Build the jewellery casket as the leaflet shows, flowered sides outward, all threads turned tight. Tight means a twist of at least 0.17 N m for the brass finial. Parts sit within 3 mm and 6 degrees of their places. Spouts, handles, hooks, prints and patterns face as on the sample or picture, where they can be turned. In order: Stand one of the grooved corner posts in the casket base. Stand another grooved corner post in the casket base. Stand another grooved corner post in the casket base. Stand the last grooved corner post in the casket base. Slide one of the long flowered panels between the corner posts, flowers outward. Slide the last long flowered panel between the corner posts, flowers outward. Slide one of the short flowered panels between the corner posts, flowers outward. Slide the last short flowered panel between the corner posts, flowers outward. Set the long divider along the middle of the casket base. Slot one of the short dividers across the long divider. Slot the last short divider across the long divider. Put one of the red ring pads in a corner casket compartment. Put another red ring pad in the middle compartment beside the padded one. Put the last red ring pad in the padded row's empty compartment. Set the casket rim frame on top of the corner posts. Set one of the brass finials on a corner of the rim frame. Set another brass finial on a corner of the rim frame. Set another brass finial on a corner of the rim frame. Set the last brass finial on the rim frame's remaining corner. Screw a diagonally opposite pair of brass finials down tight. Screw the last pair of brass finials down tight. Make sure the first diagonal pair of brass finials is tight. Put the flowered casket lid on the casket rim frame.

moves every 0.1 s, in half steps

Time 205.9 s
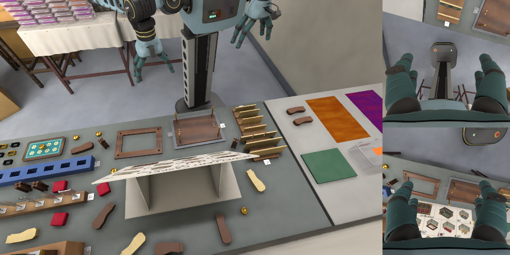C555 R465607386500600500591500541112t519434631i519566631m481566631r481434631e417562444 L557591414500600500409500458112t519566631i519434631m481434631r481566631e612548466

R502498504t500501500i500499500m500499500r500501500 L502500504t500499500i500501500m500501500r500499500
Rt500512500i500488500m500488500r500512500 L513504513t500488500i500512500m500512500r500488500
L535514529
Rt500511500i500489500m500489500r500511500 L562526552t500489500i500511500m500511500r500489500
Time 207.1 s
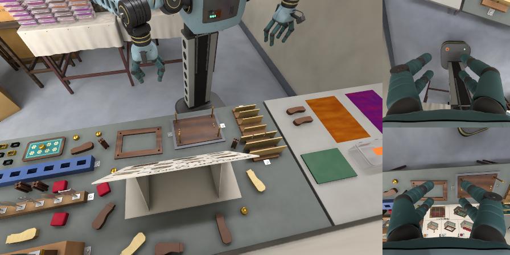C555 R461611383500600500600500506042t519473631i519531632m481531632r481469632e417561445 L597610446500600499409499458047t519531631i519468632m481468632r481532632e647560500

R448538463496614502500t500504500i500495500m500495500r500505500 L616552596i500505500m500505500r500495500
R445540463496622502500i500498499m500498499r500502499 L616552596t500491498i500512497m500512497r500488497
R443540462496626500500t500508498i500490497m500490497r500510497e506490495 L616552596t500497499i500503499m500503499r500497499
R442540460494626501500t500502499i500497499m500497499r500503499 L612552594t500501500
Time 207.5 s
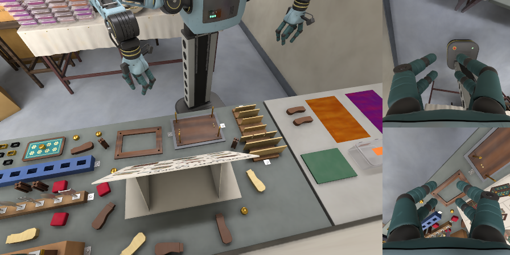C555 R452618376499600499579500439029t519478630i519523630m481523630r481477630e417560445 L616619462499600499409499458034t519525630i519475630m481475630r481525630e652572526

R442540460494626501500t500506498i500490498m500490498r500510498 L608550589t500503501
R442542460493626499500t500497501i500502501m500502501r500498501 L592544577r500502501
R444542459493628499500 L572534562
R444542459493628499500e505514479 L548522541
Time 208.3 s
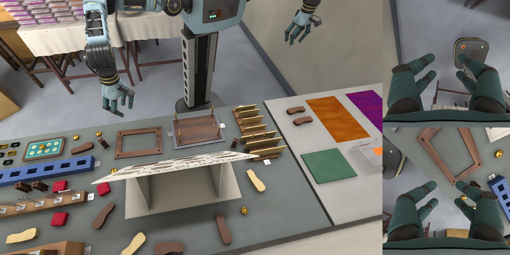C555 R432633361496600495444494417032t519476631i519524631m481524631r481476631e419565438 L633627476500600500409500458039t519528631i519472631m481472631r481528631e646583550

R444540459489626496500e507534474 L499500503
R442542460491628496500e515522468
R442542460490628494500e523506461
R444542459490626494500e532496457
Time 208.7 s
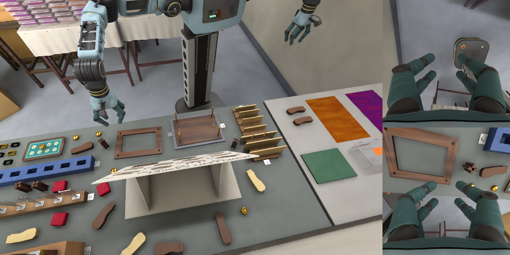C555 R422640354495600494403494479032t519476631i519524631m481524631r481476631e421569433 L633627476500600500409500458039t519528631i519472631m481472631r481528631e646583550

R445542458488626495500e540494451 L501500502
R451540460488618495500
R455536464488604495500
R466534472491580496500
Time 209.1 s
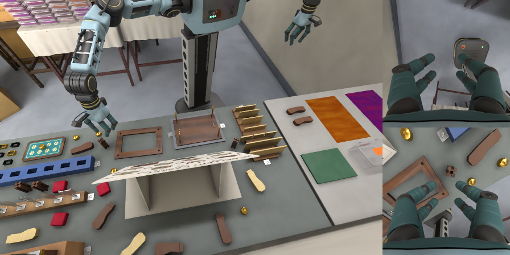C555 R413647347494600492410498544032t519476631i519524631m481524631r481476631e428569425 L633627476500600500409500458039t519528631i519472631m481472631r481528631e646583550

R478534482494554496500
R488528490495532498500
hold
hold
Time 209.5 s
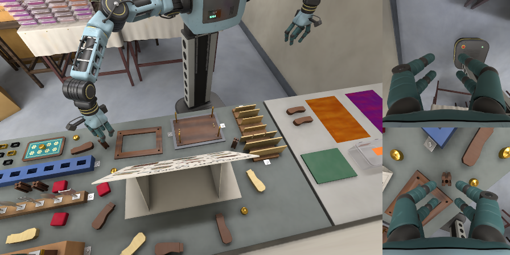C555 R411651345493599491421500561032t519476631i519524631m481524631r481476631e431572421 L633627476500600500409500458039t519528631i519472631m481472631r481528631e646583550

hold
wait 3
R500498504
hold
hold
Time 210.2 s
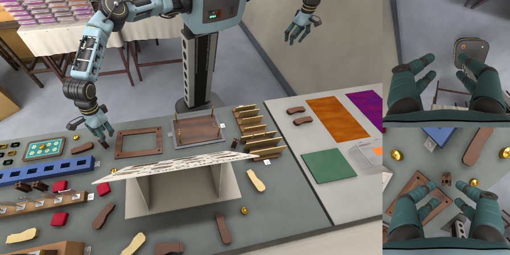C555 R411651345493599491421500561032t519476631i519524631m481524631r481476631e431572421 L633627476500600500409500458039t519528631i519472631m481472631r481528631e646583550

R502498504
hold
hold
R499500503
R499512503
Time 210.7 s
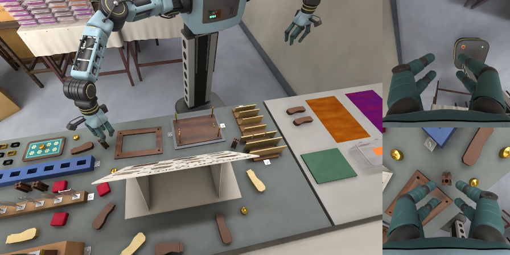C555 R411651345493599491421500561032t519476631i519524631m481524631r481476631e431572421 L633627476500600500409500458039t519528631i519472631m481472631r481528631e646583550

R499528503
R498536501503500501500
R498536501t500506500i500495500m500495500r500505500
R501526502t500503499i500496499m500496499r500504499
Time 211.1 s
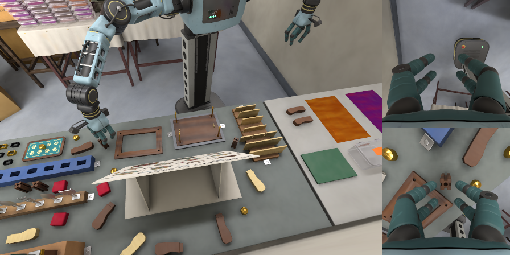C555 R410657345493599492421499561030t519477631i519523631m481523631r481477631e433574419 L633627476500600500409500458039t519528631i519472631m481472631r481528631e646583550

R501514502t500513496i500481494m500481494r500519494
Rt500505500i500496500m500496500r500504500
Rt500502501i500498501m500498501r500502501
Rt500499501i500501501m500503502r500497502
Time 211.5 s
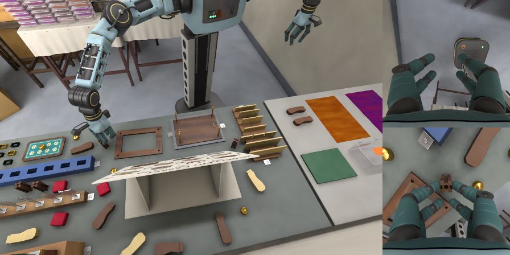C555 R411659345493599492421499561017t519483631i519517630m481514630r481486630e434575418 L633627476500600500409500458039t519528631i519472631m481472631r481528631e646583550

Rt500510495i500482492m500484493r500516493
R499494503t500521489i500467481m500469482r500531482
R499486503t500526485i500462474m500465475r500535475
R500468504t500524487m500473480r500527480
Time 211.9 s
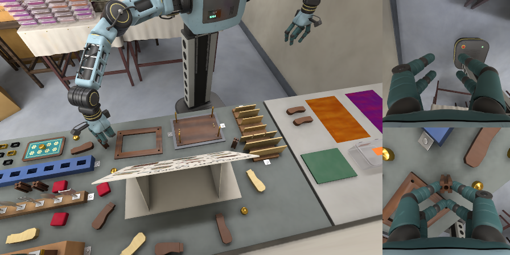C555 R410658345493599492421499561012t519486629i519514629m481505626r481495626e433575418 L633627476500600500409500458039t519528631i519472631m481472631r481528631e646583550

R502454504t500525487i500462474m500472480r500528480
R502458504
hold
hold
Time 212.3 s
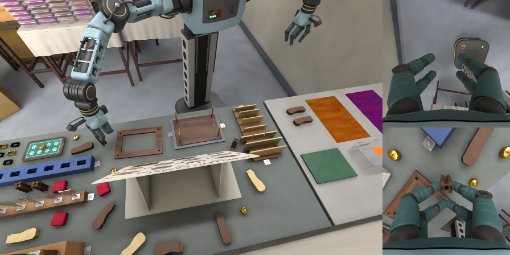C555 R410652345493599492421499561012t519486629i519514629m481505626r481495626e432572420 L633627476500600500409500458039t519528631i519472631m481472631r481528631e646583550

hold
Rt500524488i500463475m500473481r500527481
hold
R512490505500492500500i500462474m500472480r500528480
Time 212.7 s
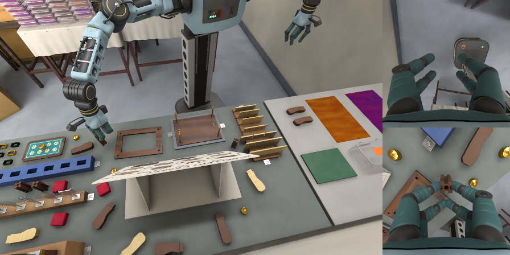C555 R411652345493599492421499561012t519486629i519514629m481505627r481495627e432572420 L633627476500600500409500458039t519528631i519472631m481472631r481528631e646583550

R530478510500482500500
R555462520502466499500
R580446529503450501500
R603434535504434500500e469464545
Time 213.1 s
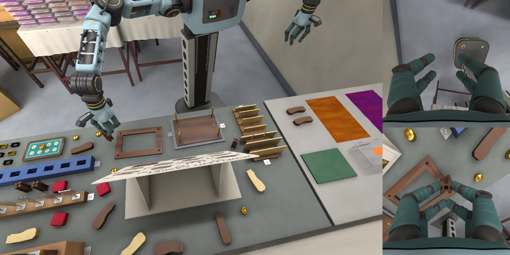C555 R420645348495600492409498542012t519486629i519514629m481505627r481495627e428568425 L633627476500600500409500458039t519528631i519472631m481472631r481528631e646583550

R619428541504424500500e475466539
R630432544506416499500
R639442549506412499500
R643452549506408499500
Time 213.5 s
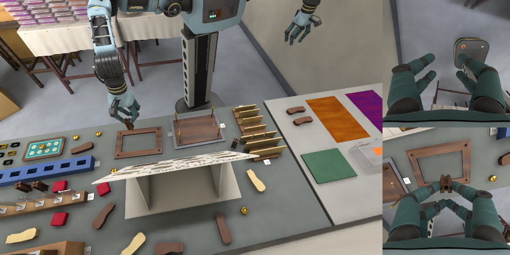C555 R443635355498600493400497494012t519486629i519514629m481505627r481495627e424563431 L633627476500600500409500458039t519528631i519472631m481472631r481528631e646583550

R644460551504406500500
R647464551504406498500
R649468551503406496500
R650474552503404496500
